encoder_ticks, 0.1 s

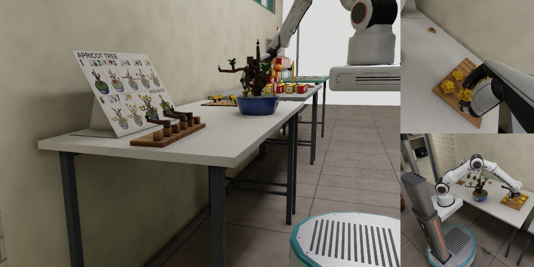R joints 51 49 81 38 53 -109, 587 -433 827, 0 8 -100, 99 16 1, 43, tips 20 34 176, 34 96 178, 8 99 178, -14 61 80, -31 60 72. Torso joints 529. Base. Camera 128 1374 945, 39 -90 -19, -92 -39 -2
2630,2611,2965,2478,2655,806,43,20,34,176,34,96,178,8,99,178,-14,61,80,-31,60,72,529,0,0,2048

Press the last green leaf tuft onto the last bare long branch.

2631,2636,2930,2479,2663,792,28,22,60,169,32,84,175,8,86,173,-15,61,80,-30,59,73,529,0,0,2048
